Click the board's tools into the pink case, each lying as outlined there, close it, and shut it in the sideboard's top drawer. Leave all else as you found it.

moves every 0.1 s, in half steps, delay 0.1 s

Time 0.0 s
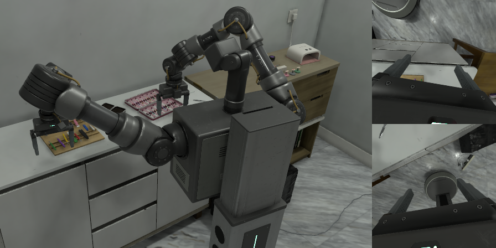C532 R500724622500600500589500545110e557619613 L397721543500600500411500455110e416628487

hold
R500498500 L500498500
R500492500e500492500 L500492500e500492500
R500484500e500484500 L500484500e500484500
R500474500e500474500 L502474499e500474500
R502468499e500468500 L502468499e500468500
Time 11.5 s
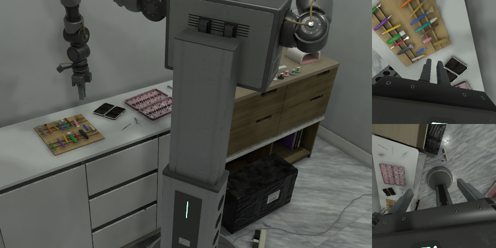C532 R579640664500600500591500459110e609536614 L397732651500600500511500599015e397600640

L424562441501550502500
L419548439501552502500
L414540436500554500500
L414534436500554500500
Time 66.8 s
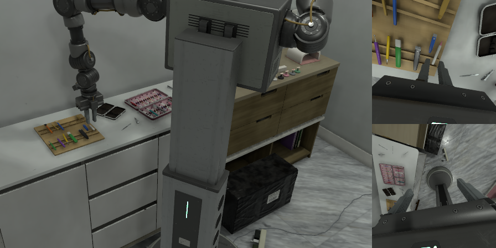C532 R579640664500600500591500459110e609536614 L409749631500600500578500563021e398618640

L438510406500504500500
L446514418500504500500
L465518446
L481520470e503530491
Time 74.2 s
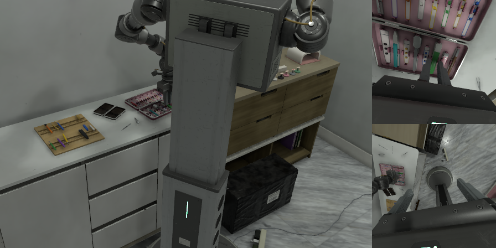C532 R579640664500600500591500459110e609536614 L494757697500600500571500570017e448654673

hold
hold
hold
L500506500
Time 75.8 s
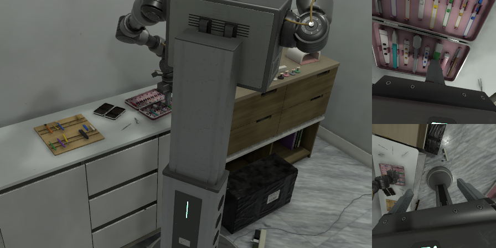C532 R580640664500600500591500459110e609536614 L493758696500600500571500570000e449655672

L426454443497506497500
L413464432496508495500
L405478428494508495500
L404488431494508495500
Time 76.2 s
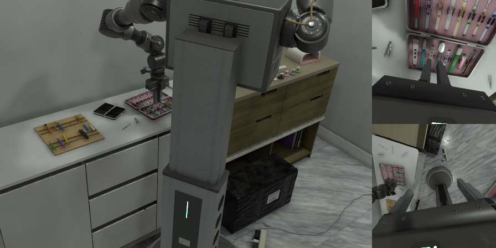C532 R579640663500600500591500459110e609536614 L479750685502600498574500567015e433647667

L405494428494510495500
L405498428494510493500
L405498426494508493500
L402500425493508496500
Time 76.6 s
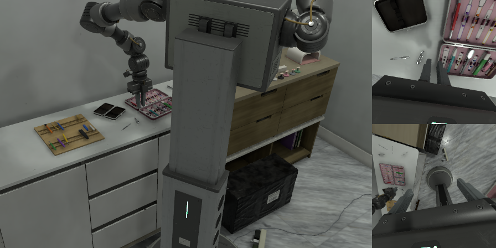C532 R579640664500600500591500459110e609536614 L460749671506600494578500562015e417638658

L405500426494508495500
L403500427494508495500
L403500429494508495500
L403500429494508495500
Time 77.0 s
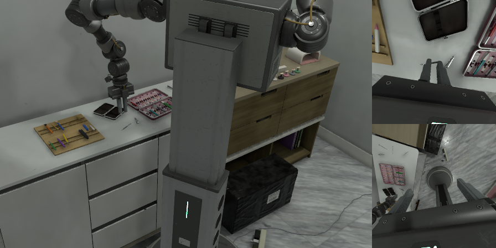C532 R579640664500600500591500459110e609536614 L440749656508599489582500558015e406628649

L405502428494508495500
L405504428493508498500
L410510431493508498500
L422516442495508497500
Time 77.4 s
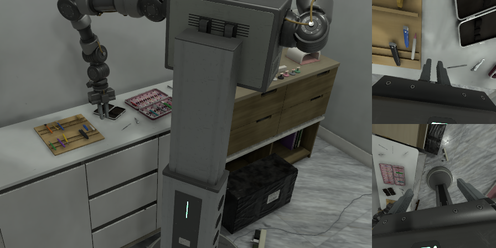C532 R579640663500600500591500459110e609536614 L421750641509598484585500553015e401621643

L444520458
L470520478499502498500
L491514490
hold
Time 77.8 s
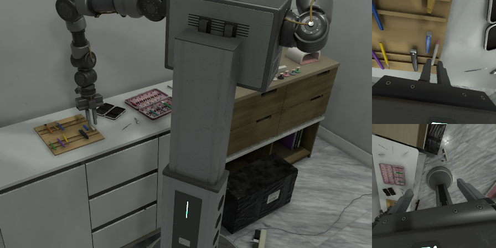C532 R579640664500600500591500459110e609536614 L412754634511598482587500550015e400622641

hold
hold
L500508500
L499518498
L501522498
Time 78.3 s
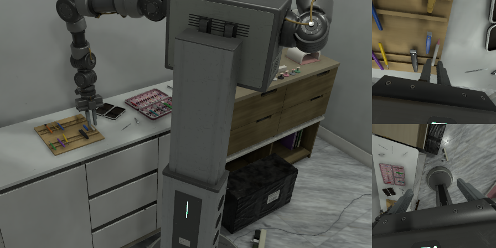C532 R579640664500600500591500459110e609536614 L412754634511598482587500550015e400623641

L501516498e506516505
L500510500e507510508
hold
hold
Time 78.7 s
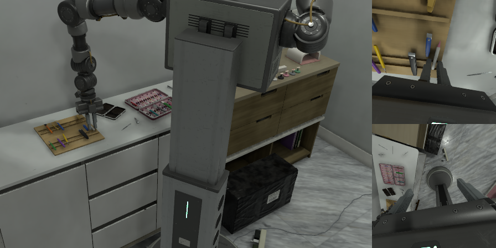C532 R579640664500600500591500459110e609536614 L412758634511598482587500550015e401627642

hold
L499500498501500502485
hold
hold
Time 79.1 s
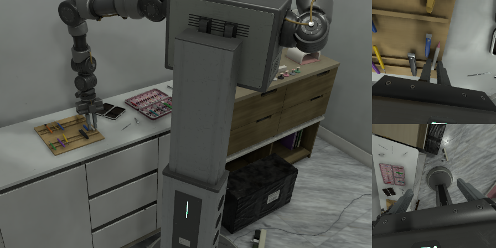C532 R579640664500600500591500459110e609536614 L411758634510598482587500550013e402627642

hold
L502498499
L502486499
L504474505
L521466527502498501500
